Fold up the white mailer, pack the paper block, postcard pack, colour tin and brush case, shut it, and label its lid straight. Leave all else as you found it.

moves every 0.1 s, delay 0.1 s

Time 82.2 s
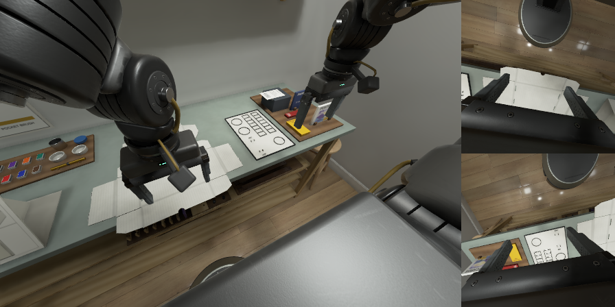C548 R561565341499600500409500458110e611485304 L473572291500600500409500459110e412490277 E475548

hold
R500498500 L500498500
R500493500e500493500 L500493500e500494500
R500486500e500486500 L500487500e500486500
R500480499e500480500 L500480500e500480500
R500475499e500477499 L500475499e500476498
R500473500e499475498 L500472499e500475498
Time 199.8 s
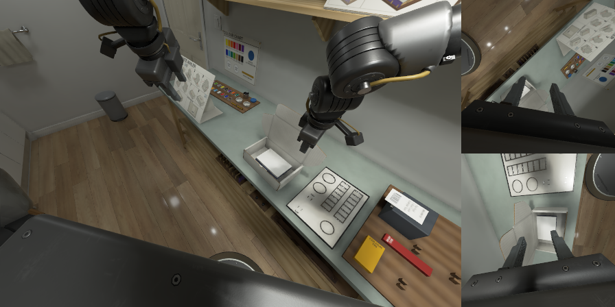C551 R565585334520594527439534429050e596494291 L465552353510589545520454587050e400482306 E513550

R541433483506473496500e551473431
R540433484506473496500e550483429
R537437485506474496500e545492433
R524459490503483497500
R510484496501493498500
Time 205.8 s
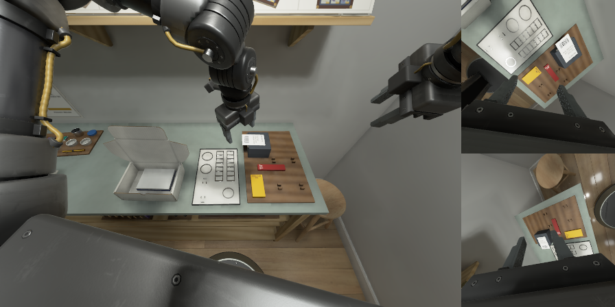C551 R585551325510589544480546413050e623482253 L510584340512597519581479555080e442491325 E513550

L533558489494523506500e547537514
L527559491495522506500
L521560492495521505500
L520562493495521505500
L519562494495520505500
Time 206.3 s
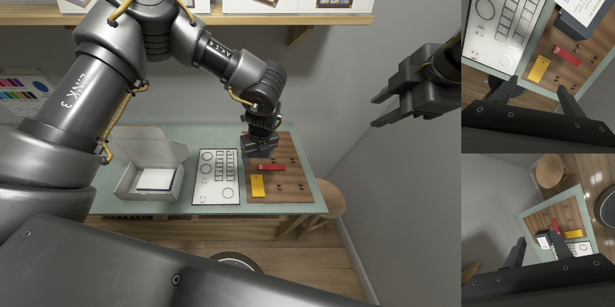C551 R585551325510589544480546413050e623482253 L525613335506600505597493521080e466509332 E513550

L518558494496519505500
L511538496498513504500
L504515499
hold
hold
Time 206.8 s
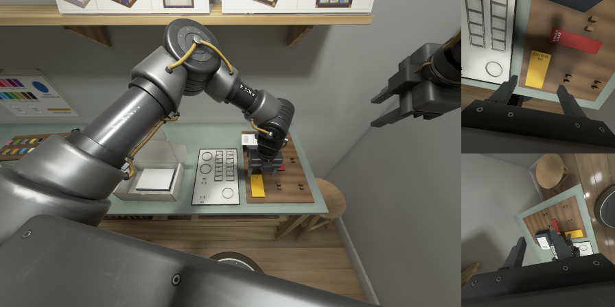C551 R585552325510589544480545413050e622482253 L531632333500600500600500500080e480526331 E513550

hold
hold
L501518500e498521506
L500535499e500538508
L498546498e503543506
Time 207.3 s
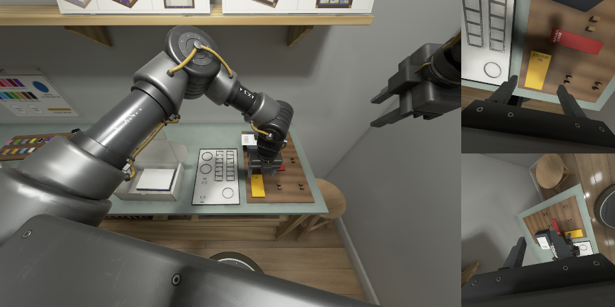C551 R585552325510589544480545413050e623482253 L531637333500600500600500500080e480529333 E513550

L499543500500499499500e504539502
L500538499e500537503
L500531499e500531502
L500517499e501517501
L499507500e501506500
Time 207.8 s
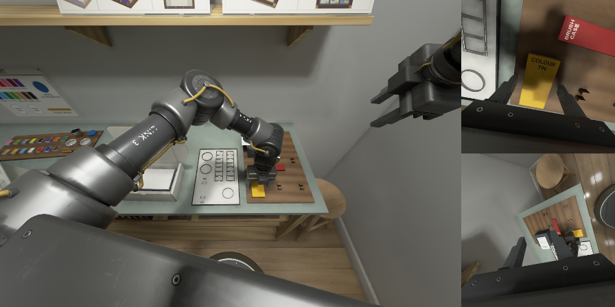C551 R585552325510589544480545413050e623482253 L531655332500600500600500501080e480548334 E513550

Le500501501
hold
hold
hold
hold
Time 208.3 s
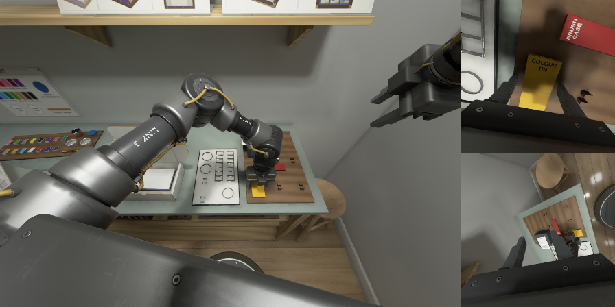C551 R585552325510589544480545413050e623482253 L531656332501600500600499501080e481550334 E513550

hold
L500500499
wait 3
L499499500500500500460
L499499500500500500460
L500500500500500500460
L500500499500500500460
L500500499500500501460
L500500500500500500490
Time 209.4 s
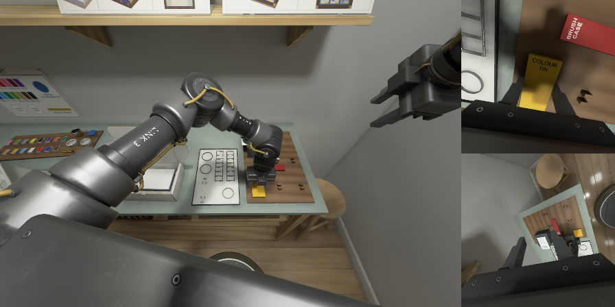C551 R585552325510589544480545413050e623482253 L531656332501600500600499501055e481550334 E513550

L500500500500500500490
L500500500500500500490
L500489500
L500468500
L498449501500499499500
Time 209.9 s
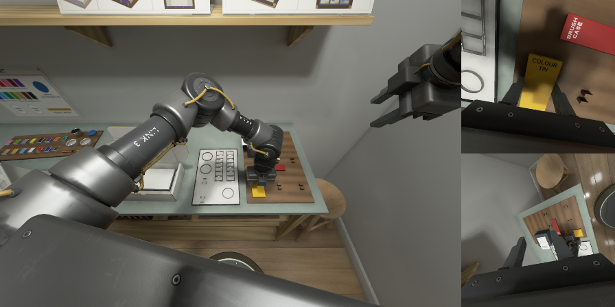C551 R585552325510589544480545413050e623482253 L531655332500600500600500501054e481549334 E513550

L495440502501496499500
R489507508498499500506 L490436503502490497500
R472522525493497500500 L485430505504484496500e467449503
R458537538489496501500 L479426508505479494500e459446501
R454545542488495501500 L474426511505477493500e456447497
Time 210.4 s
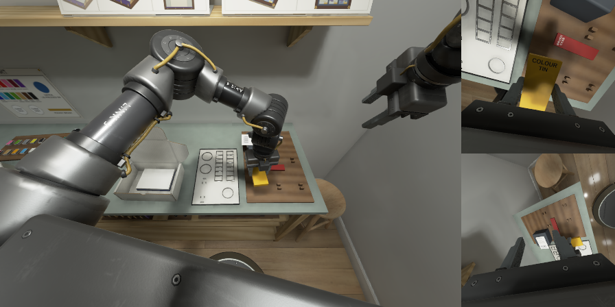C550 R580555329509591541481542411056e618482261 L527626333504600504599495513054e470528337 E513550

R458550538488495501500 L471427512505475493500e451450494
R464556532489495501500 L468427511505475493500e449452490
R470560526490495502500 L463430511506474493500e446456486
R473562523491495502500 L458434512506473493500e443460483
R477565520491496502500 L451439515506473492500e441458474
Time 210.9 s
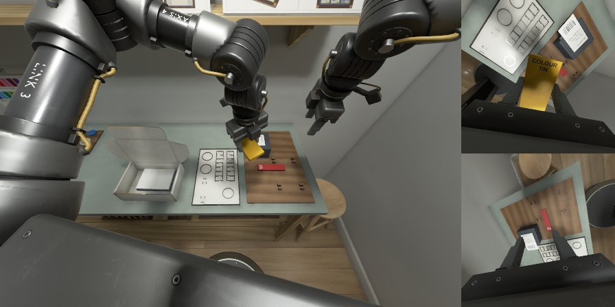C551 R562581346505597522488523403056e600494289 L513590338513598517584481550054e446504333 E513550

R480565517492496501500 L446442518506472492500e440460469
R484566513492496501500 L440447519506472492500e438465464
R487564510493497501500 L437453518506472492500e440472462
R489564509493497501500 L434458519507471492500e441481463
R490564509493497501500 L431462520507471492500e444485460
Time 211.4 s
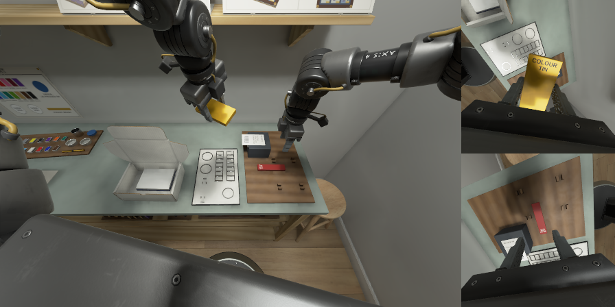C551 R552612354501600507494507400056e588516306 L486563347515593533550464579054e416486318 E513550

R492551508495497501500 L444472516505477494500e458491467
R496528504 L469485509503487497500
hold
L502499500
hold
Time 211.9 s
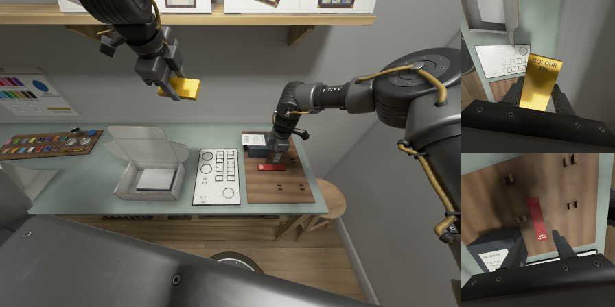C551 R549632357500600500498500400056e581532312 L465551353511589544520455587054e400482306 E513550

hold
R499500500
R498500501 L498500500
R498500501 L498500500
R499500501
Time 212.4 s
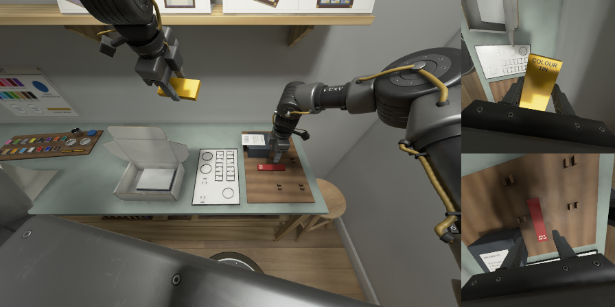C551 R549632358500600500498500400056e581532312 L465552353510589544520455587054e400482306 E513550

hold
hold
hold
R501518499e501519503
R502536498e504536504
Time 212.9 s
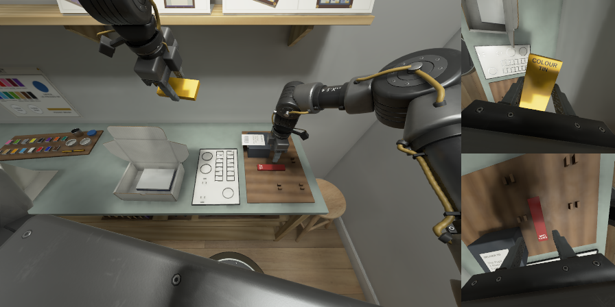C551 R548632358500600500498500400056e580532312 L464552353510589544520455587054e399482306 E513550

R503547497499500500500
R503543498 L501500501
R501538498
R500530499
R500518499
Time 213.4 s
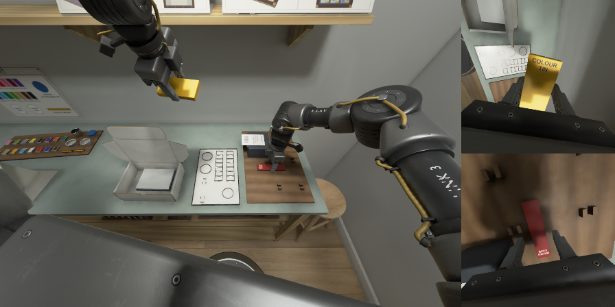C551 R549651357500600499498499400056e579549314 L464552353510589544520455587054e399482306 E513550

hold
hold
hold
hold
hold
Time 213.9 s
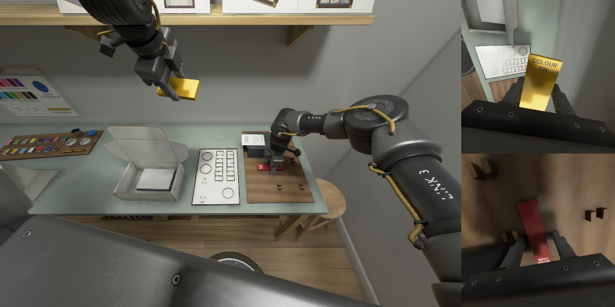C551 R549656357500600500498500400056e579552314 L464552353510589544520455587054e399482306 E513550

hold
hold
R501499500
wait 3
R500500500500500500460
R500500500500500500460
R500500500500500500460
hold
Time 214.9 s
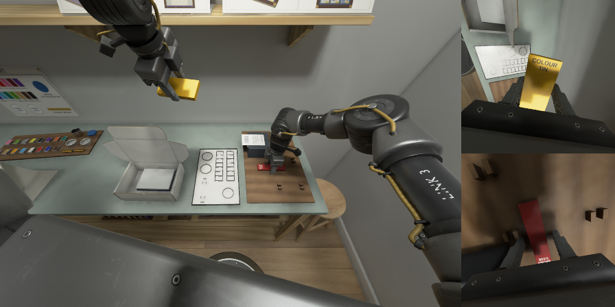C551 R549656357500600500498500400056e579552314 L464552353510589544520455587054e399482306 E513550

R500500499500500500460
R500500499500500500468
hold
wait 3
R500490500
R500471500
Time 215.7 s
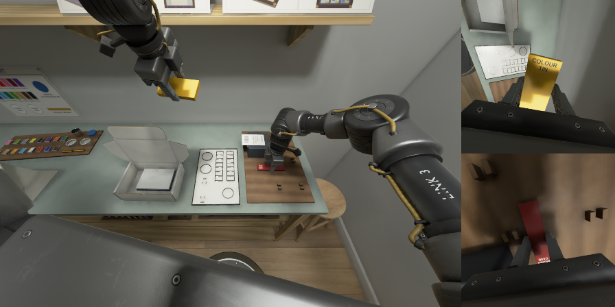C551 R549656357500600500498500400030e579552314 L464552353510589544520455587054e399482306 E513550

R500454500
R501446499501500500500
R504443497502501500500
R507437494504502499500
R510433492506503499500
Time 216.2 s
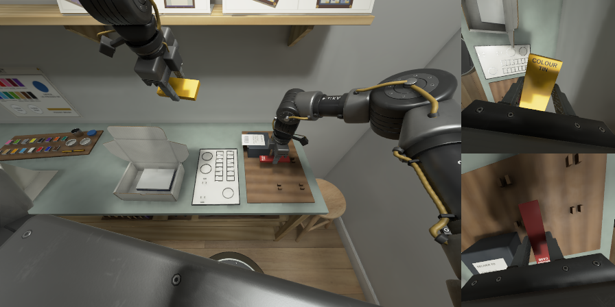C551 R550635357500600502498502400030e584537312 L464552353510589544520455587054e399482306 E513550

R512430491507503499500
R514429489507504499500e524449476
R515431487507504499500e523450473
R518432484508504499500e525453469
R522433481509504499500e528456464
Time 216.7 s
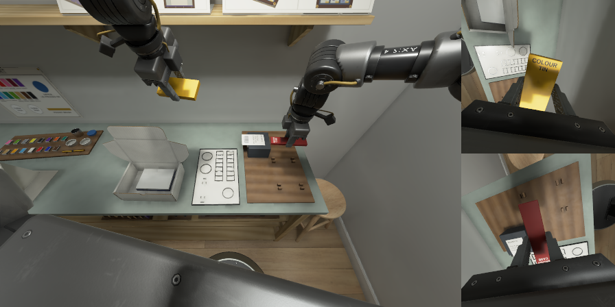C551 R556601352502599514492514401030e596513302 L464552353510589544520455587054e399482306 E513550

R525436478509504499500e525453457
R528437476509504499500e524453451
R531441472510505499500e527460448
R535446468510505499500e531469446
R539451465511505498500e531470437
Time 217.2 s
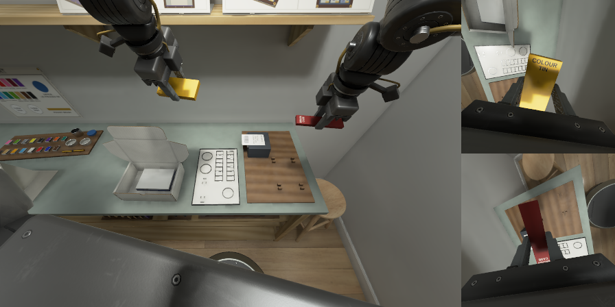C551 R568570341506595530486530406030e609491280 L464551353510589544520455587054e399482306 E513550

R542455462511505498500e531476433
R535466468509505499500e526487445
R520482482
hold
hold
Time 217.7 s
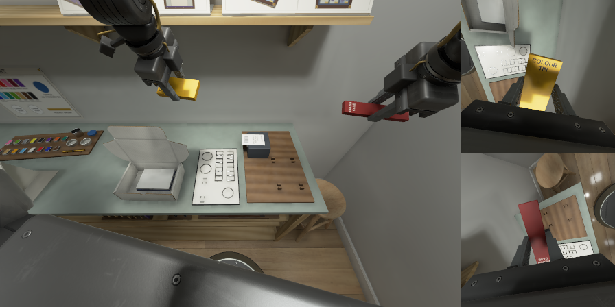C550 R584551326510589544480545413030e622482255 L464551354510589544520455587054e399482307 E513550

hold
R499500500
hold
B500500498
B498500492
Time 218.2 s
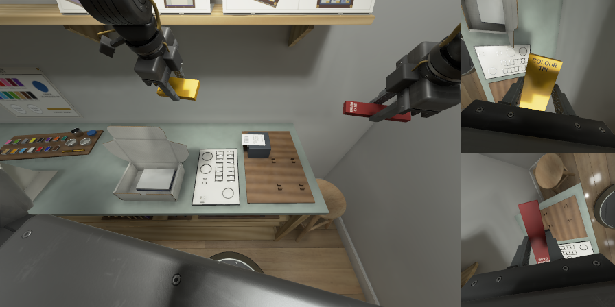C551 R584551326510589543480545413030e622482254 L464552353510589544520455587054e399482306 E513550

B496500483
B494500475
R502499498 B493500466
L502498498 B491500458
R502499498 L502499499 B489501450
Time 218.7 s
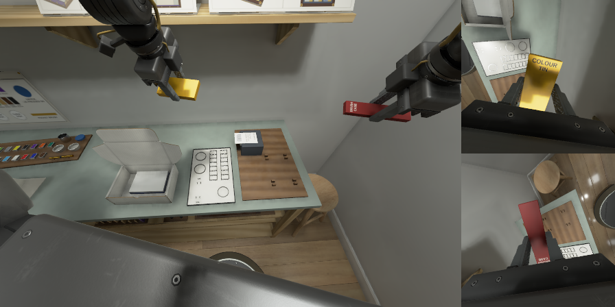C551 R585551326511589543480545413030e623482254 L464552353510589544520455587054e399482306 E513550

B487501444
B486501438
L500499499 B485501433
R500500498 L501499499500501500500 B484501427
L501499499 B483501423
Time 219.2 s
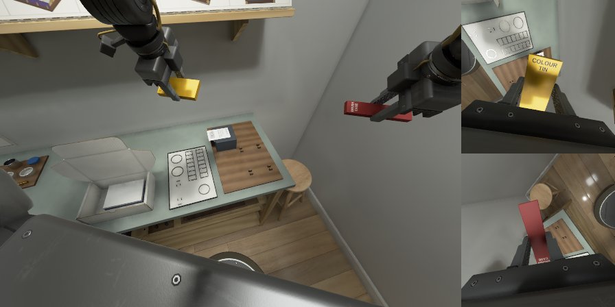C551 R585551326510589544480545413030e623482254 L465552354510589544520455587054e399482306 E513550

B482501419
B482501417
R500499499 B482502416
B481502416
B481502417
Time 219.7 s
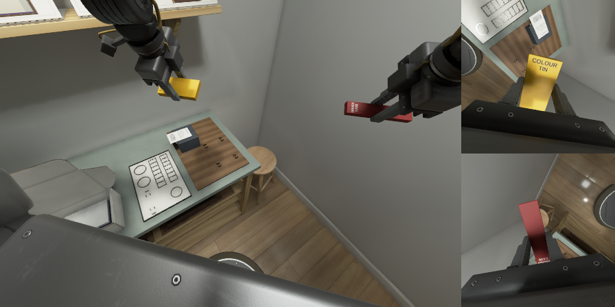C551 R585551325510589544480545413030e623482254 L465552354510589544521455587054e399482306 E513550

L500499499 B482501421
B483501423
B484501425
L499500500 B485501429
B486501434
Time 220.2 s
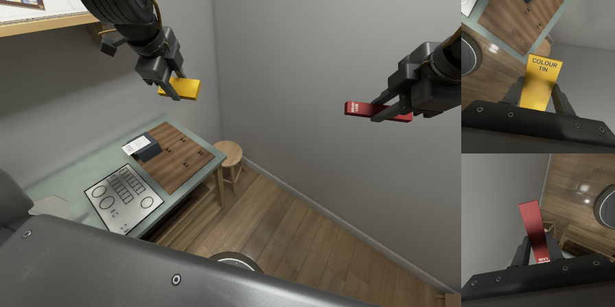C551 R585551325510589544480545413030e623482254 L465551354510589544521455587054e399482307 E513550

B487501441
R499499500 B489501448
L498500500 B491501456
R498500501 B492501464
L498500501 B494501472
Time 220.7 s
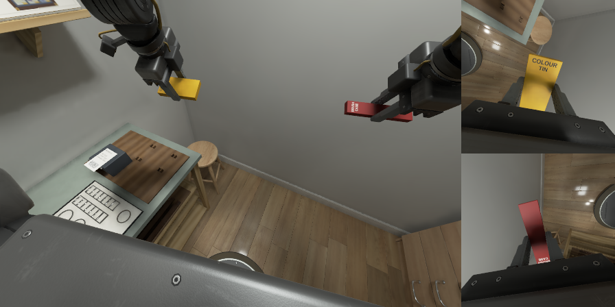C550 R585551326510589544479545413030e623482254 L465551354510589544521455587054e399482307 E513550

B496501481
R499500501 B498501489
L499500500 B497501498
L498500500500499499500 B490501508
R498499500 B480500519
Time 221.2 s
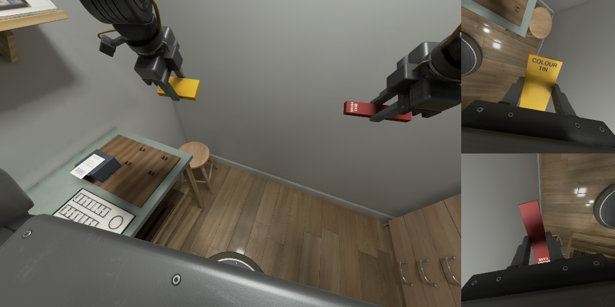C551 R585551326510589544480545413030e622482254 L465551354510589544521455587054e399482306 E513550

B469500532
L497497494501500500500 B459499542
R497497495 B450498550
L498498496 B443497557
B437496562
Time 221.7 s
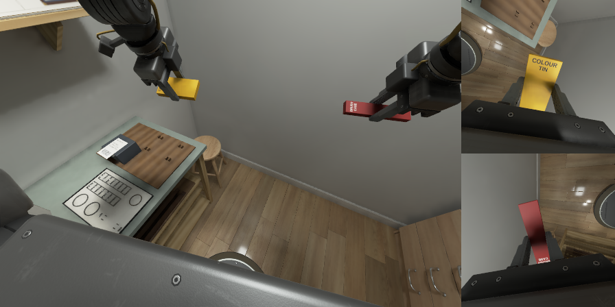C551 R584551326510589543480545413030e622482254 L464552354510589544520455587054e398483306 E513550

B433496565
R500499498501499500500 B432495565
B432495564
B432495562
L501500500 B436496557
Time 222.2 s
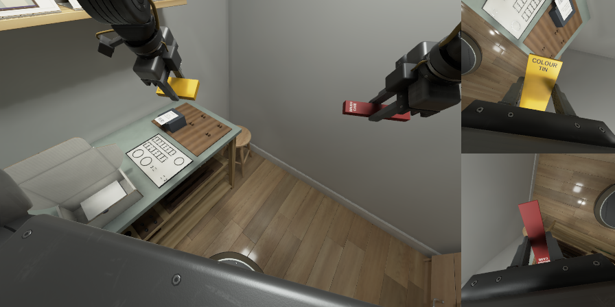C551 R584551326510589544480545413030e623482255 L464551353511589544520455587054e399483306 E513550

B442496552
R502501501 B448496546
B458497536
R502501502 L502500502 B467498526
B477498517
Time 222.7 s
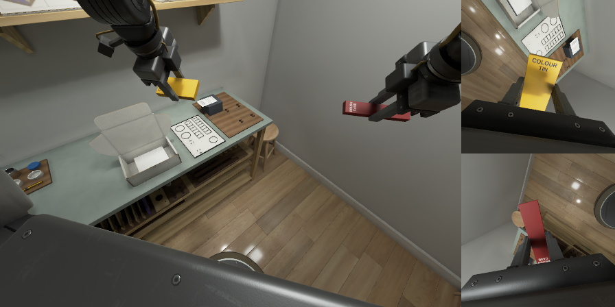C550 R584551326510589544480546413030e623482255 L464551354511589544520454587054e399483307 E513550

R504502502 L504501503 B488499508
B499499504
B508499511
R501501504499501500500 B515499525
B522500539
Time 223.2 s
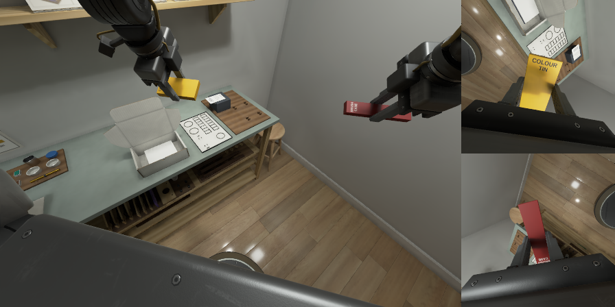C550 R584551326510589545480546413030e623483255 L464551354510589544520454587054e398483307 E513550

R497500503 L497501502 B529500550
B535501559
R498501502 L498500502 B540502568
R499501502500499500500 L499500501 B545502576
B548503579
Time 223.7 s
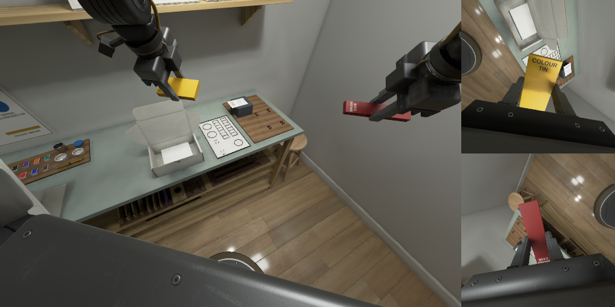C550 R584551326511589544480545413030e622482255 L464551353510589544520455587054e398483307 E513550

B551504584
B551504586
B551504584
B550504582
B549504578
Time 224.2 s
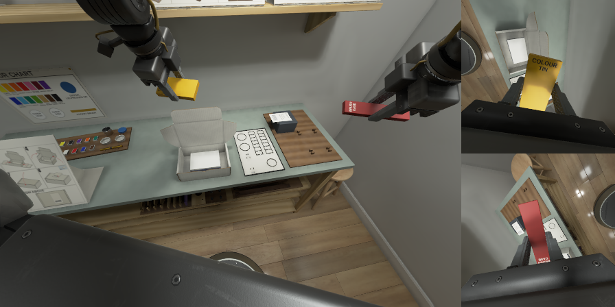C551 R584551326510589544480545413030e622482254 L464552353510589544520455587054e398483306 E513550

B544504571
R500499499 B539503562
B534503554
L500498497 B528502543
B521502532
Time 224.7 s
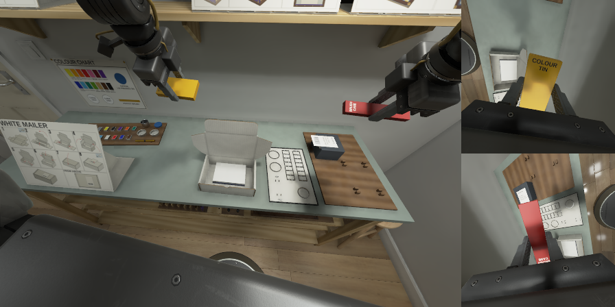C551 R584551326510589544480545413030e622482254 L464552353510589544520455587054e398483305 E513550

R501499497 B514501519
L502499498 B506501508
R502499496
R501499496501501500500
hold
